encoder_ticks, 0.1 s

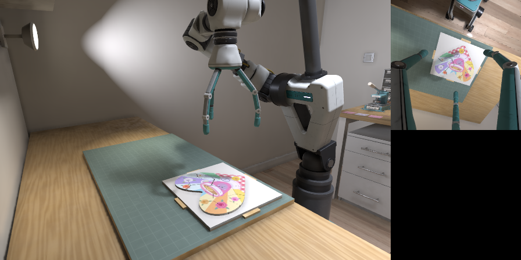R joints 141 14 -89 102 126 -91 2, 513 88 1002, 0 0 -100, 6 100 0, 158, tips 0 -86 199, 74 43 200, -73 43 200. Torso joints 158. Base. Camera 850 628 1169, -40 -87 -28, -90 43 -3
3658,2208,1031,3214,3478,1008,2074,158,0,-86,199,74,43,200,-73,43,200,158,0,0,2048

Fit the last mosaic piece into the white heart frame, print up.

3666,2226,1033,3246,3490,1013,2087,175,0,-96,199,83,48,200,-83,49,200,158,0,0,2048
